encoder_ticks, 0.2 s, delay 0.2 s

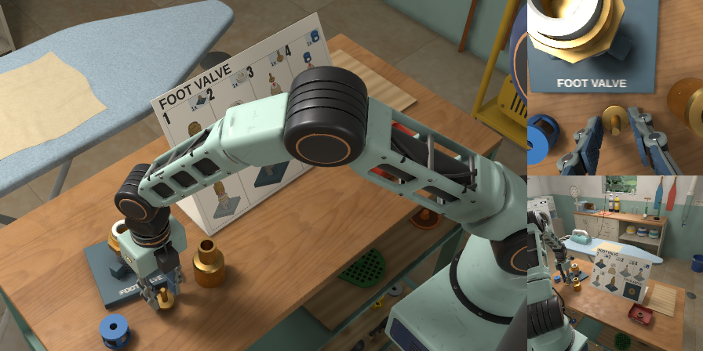R joints -55 49 -15 90 16 43 29, 425 384 44, 0 0 -100, 7 -100 0, 34. Torso joints 374. Base. Camera -191 638 1097, 52 -41 -75, -61 -79 1
1426,2609,1878,3071,2235,2535,2375,34,374,0,0,2048

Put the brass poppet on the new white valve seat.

1426,2609,1878,3071,2235,2535,2375,0,374,0,0,2048
